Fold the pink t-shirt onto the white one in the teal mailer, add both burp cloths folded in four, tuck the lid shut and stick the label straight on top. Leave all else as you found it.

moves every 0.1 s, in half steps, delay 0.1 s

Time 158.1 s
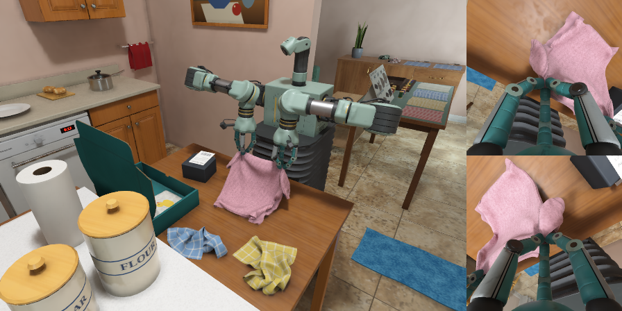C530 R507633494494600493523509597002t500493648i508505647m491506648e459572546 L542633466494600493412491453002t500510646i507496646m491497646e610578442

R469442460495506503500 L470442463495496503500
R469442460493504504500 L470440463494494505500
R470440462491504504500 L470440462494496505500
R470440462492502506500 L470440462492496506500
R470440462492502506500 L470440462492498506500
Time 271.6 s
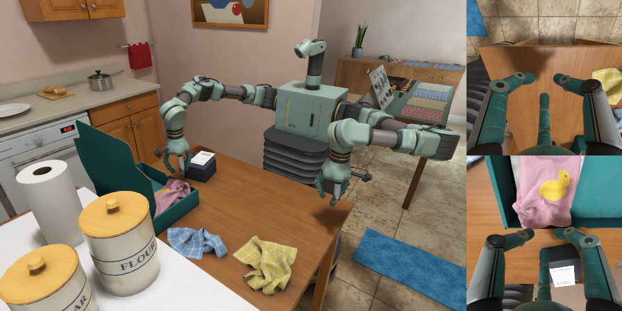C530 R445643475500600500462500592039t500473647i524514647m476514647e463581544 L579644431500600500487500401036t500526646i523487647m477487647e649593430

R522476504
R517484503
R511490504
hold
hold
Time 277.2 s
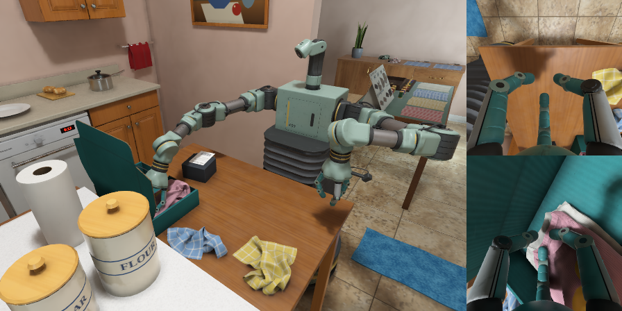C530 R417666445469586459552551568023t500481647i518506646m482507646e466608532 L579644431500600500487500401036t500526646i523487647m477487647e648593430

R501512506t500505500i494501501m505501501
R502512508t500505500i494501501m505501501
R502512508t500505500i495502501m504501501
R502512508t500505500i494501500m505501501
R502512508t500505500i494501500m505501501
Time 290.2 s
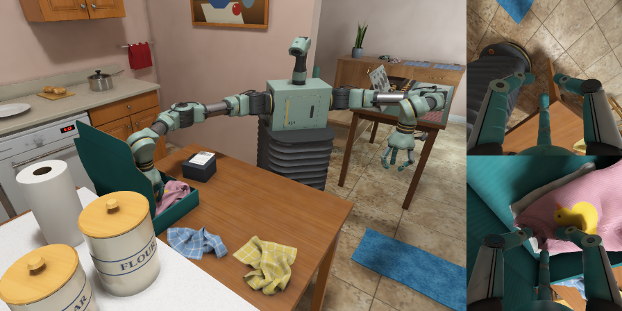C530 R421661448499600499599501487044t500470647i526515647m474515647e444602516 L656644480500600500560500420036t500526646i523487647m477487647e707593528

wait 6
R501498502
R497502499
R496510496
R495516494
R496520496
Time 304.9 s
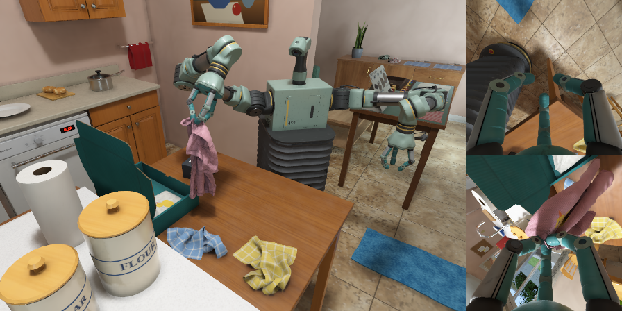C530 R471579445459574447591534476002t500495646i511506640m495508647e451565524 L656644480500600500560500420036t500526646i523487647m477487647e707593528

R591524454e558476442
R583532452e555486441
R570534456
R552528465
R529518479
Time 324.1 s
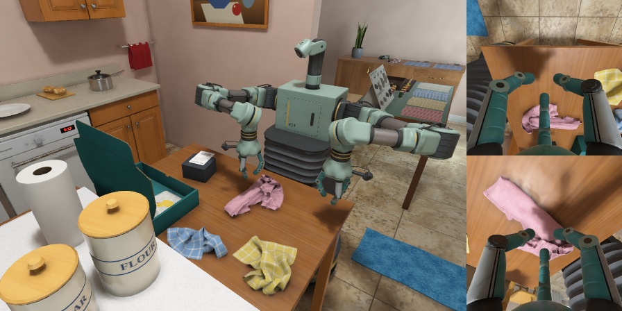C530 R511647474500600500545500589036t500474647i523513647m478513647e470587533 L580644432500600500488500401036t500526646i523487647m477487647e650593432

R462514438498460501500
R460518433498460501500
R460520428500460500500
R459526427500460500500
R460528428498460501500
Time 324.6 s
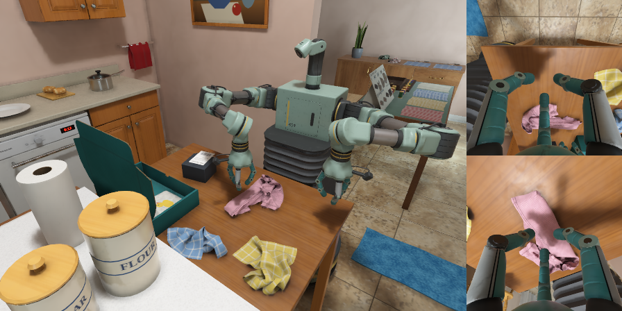C530 R503651460501600501518499598036t500474647i523513647m478513647e474588526 L580644432500600500488500401036t500526646i523487647m477487647e650593432

R464534437498458501500
R470538450498460501500
R480552465498468501500
R487564478498478501500
R495566489498488501500
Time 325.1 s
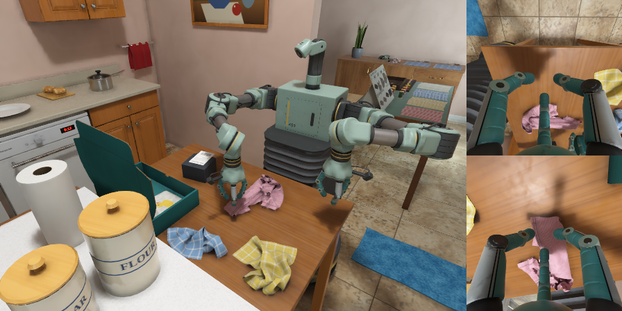C530 R496660449501600501491500600036t500474647i523513647m478513647e481593518 L580644432500600500488500401036t500526646i523487647m477487647e650593432

R496556497
R500536500
hold
hold
hold
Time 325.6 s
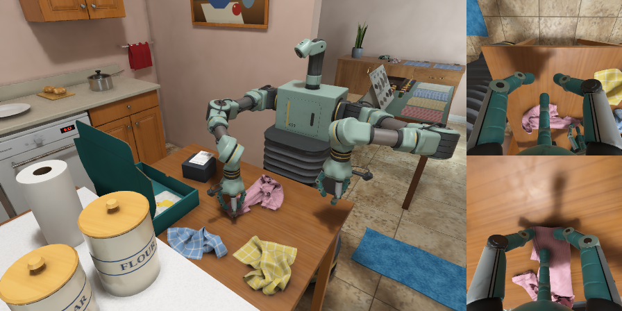C530 R496669447500600500487500599036t500474647i523513647m478513647e482599516 L580644432500600500488500401036t500526646i523487647m477487647e650593432

hold
R500502504
R500506504
hold
R499502503
hold
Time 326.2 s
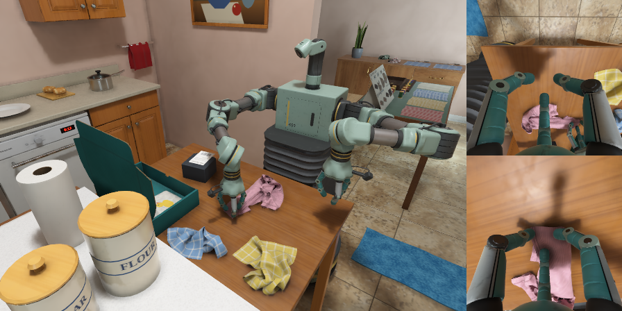C530 R496670447500600500487500599036t500474647i523513647m478513646e482600516 L580644432500600500488500401036t500526646i523487647m477487647e650593432

Rm499500500
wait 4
Rt500506500i495498500m503497501
hold
Rt500506500i495497500m504497500
Rt500506500i495497500m506497500
Rt500506500i495497500
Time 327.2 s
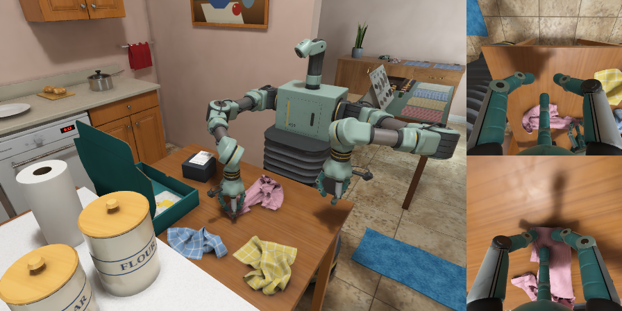C530 R496670447500600500487500599027t500480647i518511647m480511647e482600516 L580644432500600500488500401036t500526646i523487647m477487647e650593432

Rt500506500i495497500m505497500
Rt500506499i495497499m506497499
Rt500506499i495497499m506496499
Rt500506499i495497499m506497499
Rt500505500m505497500
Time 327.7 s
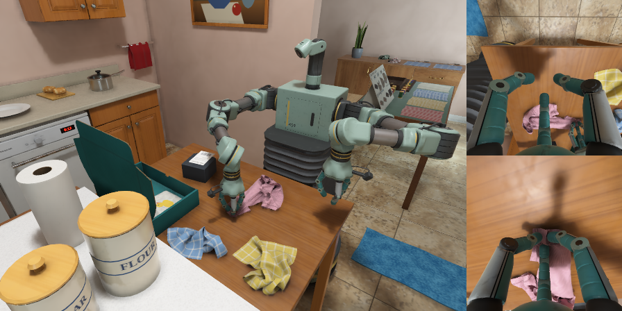C530 R496670447500600500487500599011t500489647i512507647m487508647e482600516 L580644432500600500488500401036t500526646i523487647m477487647e650593432

Rt500504500i496498500m505497500
Rt500505500i496497500m506497499
Rt500506500i495497500m507496499
Rt500507499i494496499m507496498
Rt500502498i492495498m503498498
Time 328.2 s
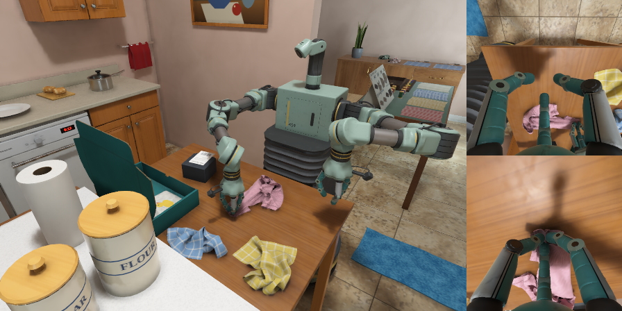C530 R496670447500600500487500599004t500493648i510506648m490506649e482600516 L580644432500600500488500401036t500526646i523487647m477487647e650593432

Rt500512493i486491491m515491491
Rt500524485i473483479m528483479
Rt500534476i463478464m538478465
Rt500535475i462477462m539478462
Rt500534475
Rm538477463
Rm538477463
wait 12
R500490504
R500482504
R498470505
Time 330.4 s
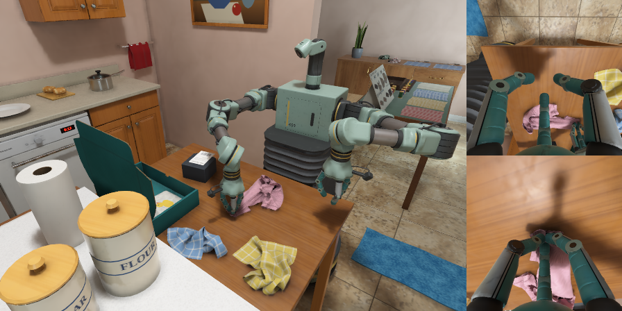C530 R496670447500600500487500599001t500494648i508505648m492505648e482600516 L580644432500600500488500401036t500526646i523487647m477487647e650593432

R495462507
R491456509
R488456513
R485458514
R482460518
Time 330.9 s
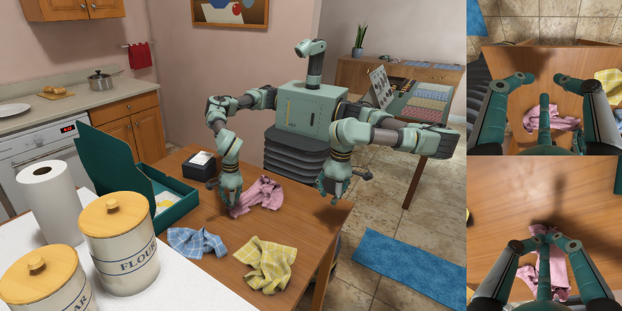C530 R494663448500600500487500599001t500494648i508506648m492505648e481596518 L580644432500600500488500401036t500526646i523487647m477487647e650593432

R477462521
R475468521
R477474521
R482480518
hold
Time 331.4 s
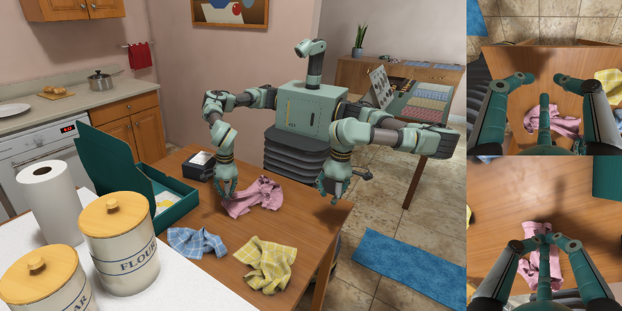C530 R490656452500600500487500599001t500494648i508506648m492505648e478591521 L580644432500600500488500401036t500526646i523487647m477487647e650593432

R493492508
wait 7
R502498504
hold
hold
hold
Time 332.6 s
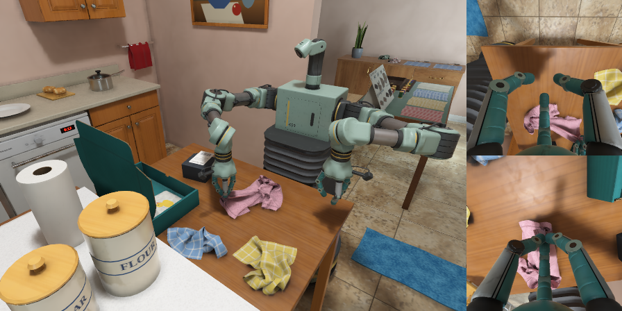C530 R489655453500600500487500599001t500494648i508506648m492505648e477590523 L580644432500600500488500401036t500526646i523487647m477487647e650593432

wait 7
R500496504 Li499501500m501500500
R496492506 L488498499500498500500t500498499i496502499m503502499
R493484513 L474498497500494500500t500494498i492505497m508504497
R486476521 L454498494500490500500t500499500i498501499m502501499
R480470528 L439498490498486501500t500501501i502499501m498499501
R478466531 L428500491498484501500
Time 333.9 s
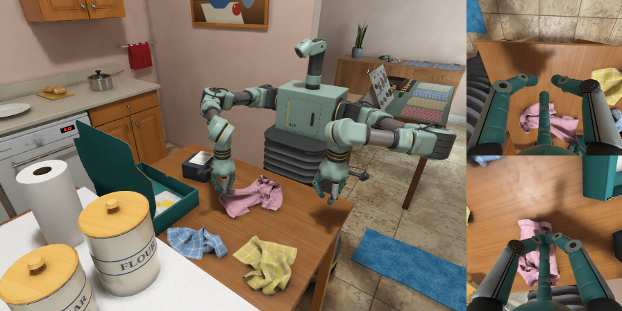C530 R487653454500600500487500599001t500494648i508506648m492505648e476589524 L576644431500600500491500400027t500523646i518490645m482489645e647593432

R479466533 L425502493498482501500
R477466534 L425504497500482500500
R475468535 L425504502500480500500
R476470537 L425506506498476501500
R476472537 L424508509498470501500
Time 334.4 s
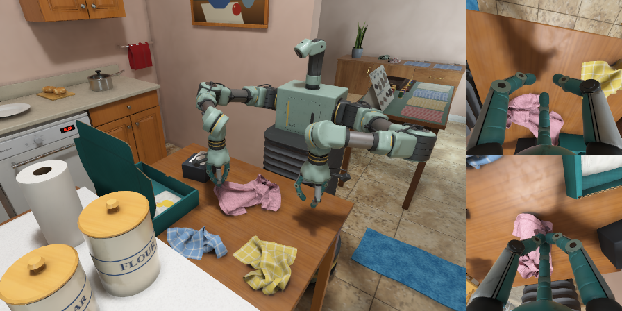C530 R483647461500600500487500599001t500494648i508506648m492505648e472585530 L561645430500600500504500400033t500524646i521488647m479488646e632593430

R474474538 L426510513498468501500
R474476538 L427512514500466500500
R475476539 L428514516500468500500
R477478538 L430516517500468500500
R480482532 L441514516498472501500
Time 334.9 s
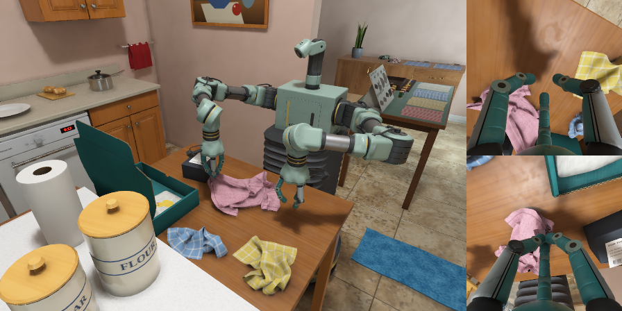C530 R477642468500600500487500599001t500494648i508506648m492505648e468581538 L545648432501600500527500404033t500524646i521488647m478488646e616595430

R484486526 L456512515499478503500
L474506511
hold
L497498504500498500500
L501498502
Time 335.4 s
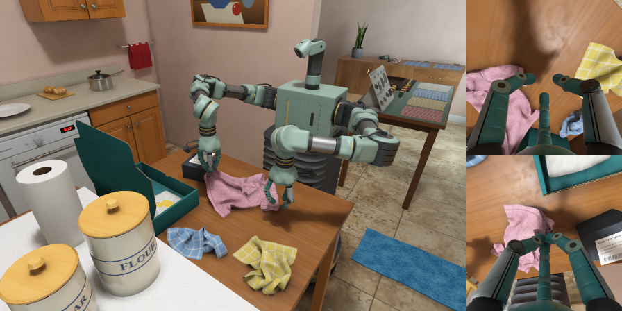C530 R475640472500600500487500599001t500494648i508506648m492505648e466580542 L538650434500600500538500407033t500524646i521488647m478488646e608598431

hold
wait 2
R504484500496500502500 L508496498
R511468495496500504500 L516496496
R519444488492500506500 L527496491
R527428482489500510500 L537498488
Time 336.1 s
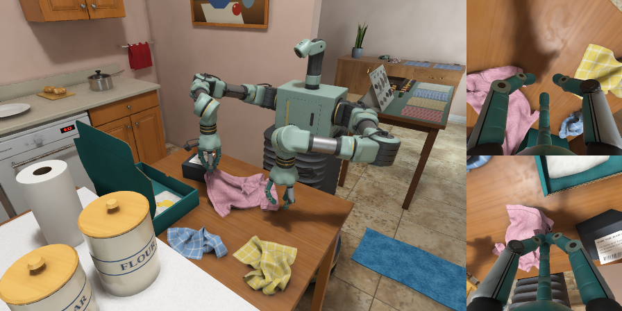C530 R475638471499600498487501599001t500494648i508506648m492505648e466579542 L539650434500600500538500408033t500524646i521488647m478488646e608598431

R532420475487500511500 L541498484
R537418470486500512500 L543498483
R539420467487500509500 L541498484
R541422466487500509500 L540498487
R543426465488500508500 L537498488
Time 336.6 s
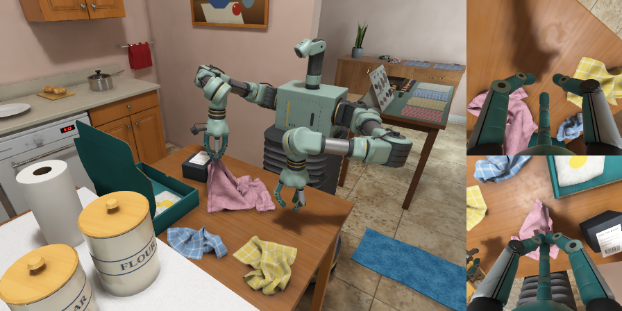C530 R482622465492599490487509599001t500494648i508506648m492505648e471570541 L547650430500600500538500408033t500524646i521488647m478488646e616598430

R546428461490500507500 L534496487
R549432460490500507500 L532496488
R554438455490500507500 L532496488
R557450449490500507500 L532498488
R560466445490500507500 L535498489
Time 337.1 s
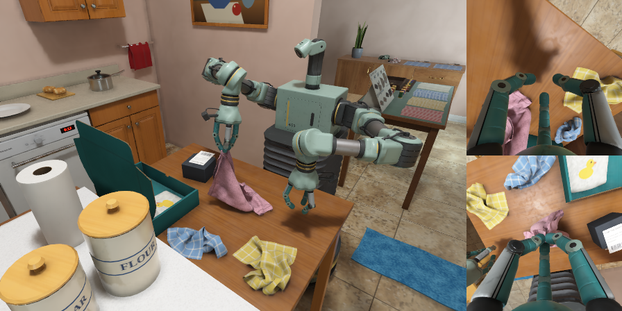C530 R491609456487598483486515598001t500494648i508505648m492505648e480562535 L553650427500600500538500408033t500524646i521488647m478488646e623598429

R562484440 L538498490
R559498439 L538498492
R552508447 L534496496
R540510460 L526496498
R524508477 L514496502
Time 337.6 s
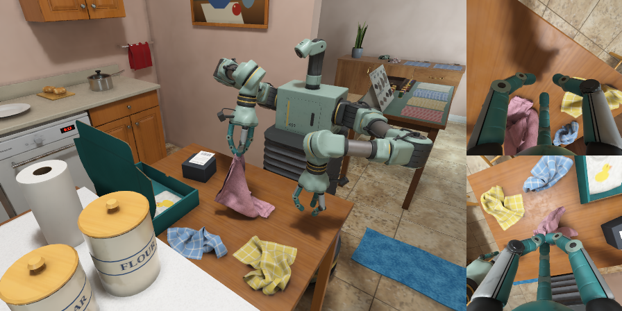C530 R503607443484597480486518597001t500494648i508506648m492505648e493561524 L561650425500600500538500408033t500524646i521488647m478488646e630598429

hold
hold
hold
hold
hold
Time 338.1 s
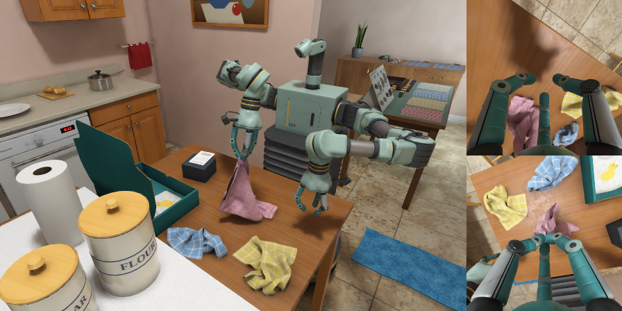C530 R505608441484597479486518597001t500494648i508506648m492505648e496562521 L562650425500600500538500408033t500524646i521488647m478488646e632598429

hold
hold
hold
hold
hold
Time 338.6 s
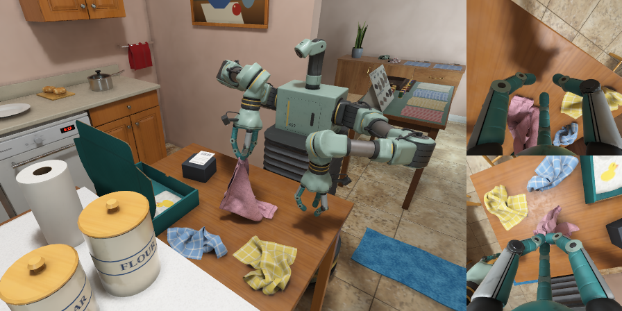C530 R505608441484597479486518597001t500494648i508506648m492505648e496562520 L562650425500600500538500408033t500524646i521488647m478488646e632598429

hold
hold
hold
hold
hold
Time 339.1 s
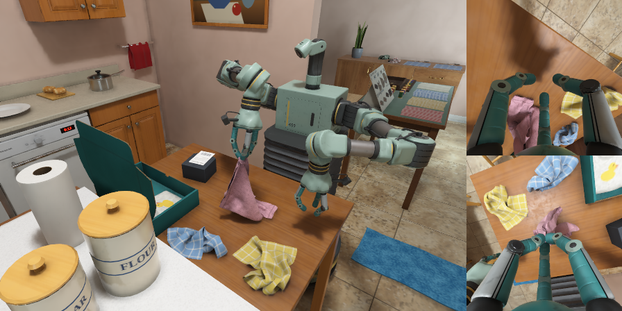C530 R505608441484597479486518597001t500494648i508506648m492505648e496562521 L562650425500600500538500408033t500524646i521488647m478488646e632598429

hold
hold
hold
hold
hold
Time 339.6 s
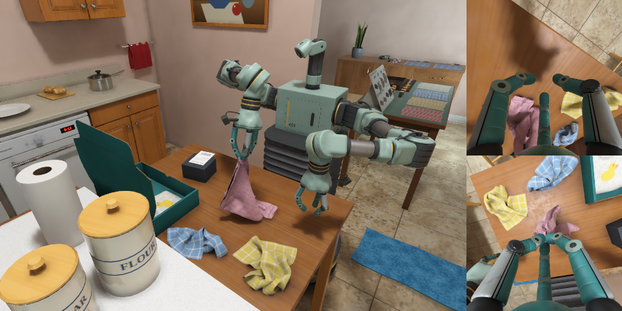C530 R505608441484597479486518597001t500494648i508505648m492505648e496562521 L562650425500600500538500408033t500524646i521488647m478488646e632598429

hold
hold
hold
hold
hold
hold
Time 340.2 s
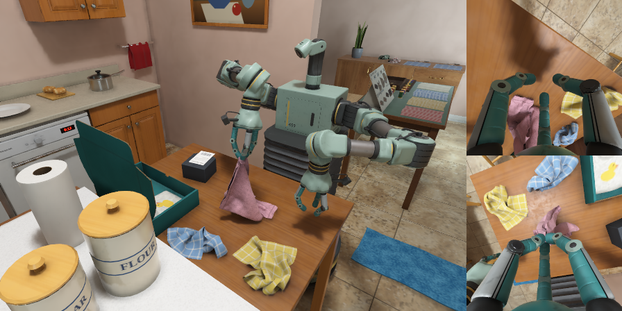C530 R505608441484597479486518597001t500494648i508505648m492505648e496562521 L562650425500600500538500408033t500524646i521488647m478488646e632598429

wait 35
R501510502 L497496504
R504524498 L496496500
R507544496502500499500 L494496496
R512558496 L491498491
R514566502505500497500 L488498490
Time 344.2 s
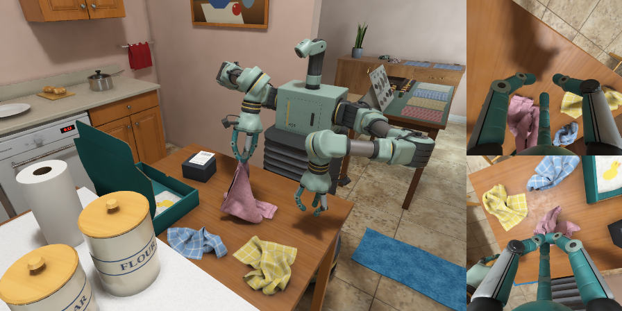C530 R505611440484597480486518597000t500494648i508505648m493505648e495563520 L562650424500600500538500408033t500524646i521488647m478488646e631597429

R515568513504500496500 L485498487
R516562528506500495500e473542496 L481496489
R518556545506500495500 L478496491
R522548554506500495500 L477496494
R522542561506500495500 L475498495
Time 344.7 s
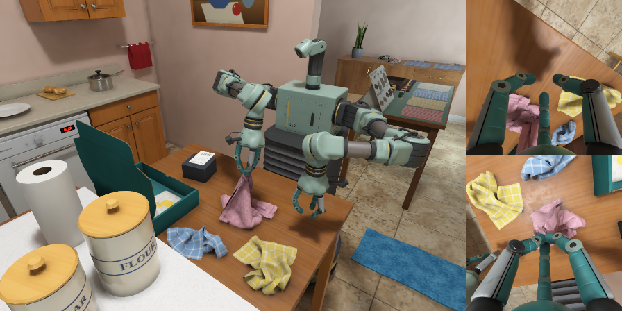C530 R509625443487598483486515598000t500494648i508505648m493505648e491571519 L558650422500600500538500408033t500524646i521488647m478488646e628597429

R519538564506500495500 L471498496
R513534570508500494500 L470498497
R505530572508500494500 L466500499
R496526573506500495500 L463500503
R488522573506500495500 L463500503
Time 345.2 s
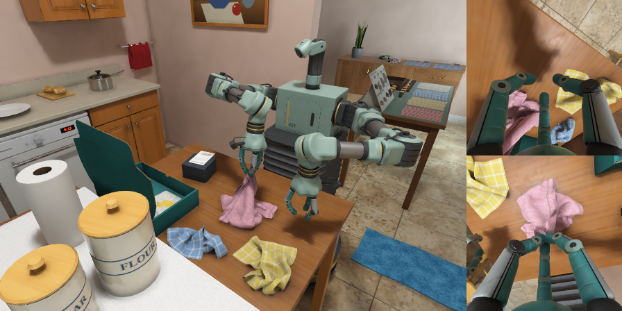C530 R512633455491599488487511599000t500494648i508505648m493505648e482574524 L553650420500600500538500408033t500524646i521488647m478488646e622597429

R481520574506500495500 L462500504
R477520574506500495500 L462502504
R474520573506500495500 L460502505
R470520569508500494500 L458502505
R464518567510500493500 L458502505
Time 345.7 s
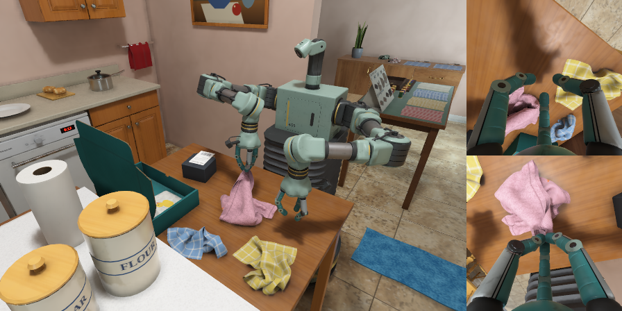C530 R509638470494599492487508599000t500494648i508505648m493505648e473577533 L545651420500600500538500408033t500524646i521488647m478488646e614597430

R458518564510500493500 L456504506
R454516561510500493500 L458504505
R458512550509500496500 L464502505
R466508539507500496500 L473500504
R480502523505500497500 L484500504
